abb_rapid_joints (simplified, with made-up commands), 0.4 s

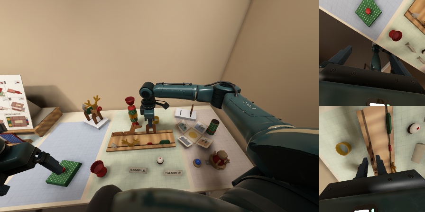R joints 78 34 -87 89 80 -87 -15, 499 -150 111, -1 0 -100, -94 33 0, 24. L joints 86 67 -78 130 -86 97 -116, 340 248 218, 0 0 -100, 0 -100 0, 110. Torso joints 421. Base. Head -24 39. Camera 108 -34 560, 71 -31 -63, -40 -92 0
T_ROB_R: MoveAbsJ [78.2,33.7,-87.0,89.0,80.4,-86.6,-15.4], v10, fine, tool0;
T_ROB_R: g_MoveTo 23.6;
T_ROB_L: MoveAbsJ [85.5,66.7,-78.3,130.4,-86.4,96.9,-116.3], v10, fine, tool0;
T_ROB_L: g_MoveTo 110.0;
Set_torso [421.1];
Set_base [0.0,0.0,0.0];
Set_head [-23.5,39.0];

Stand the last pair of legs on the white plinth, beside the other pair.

T_ROB_R: MoveAbsJ [76.0,33.3,-87.7,88.0,78.6,-84.3,-15.5], v60, fine, tool0;
Set_base [-0.1,0.0,0.0];
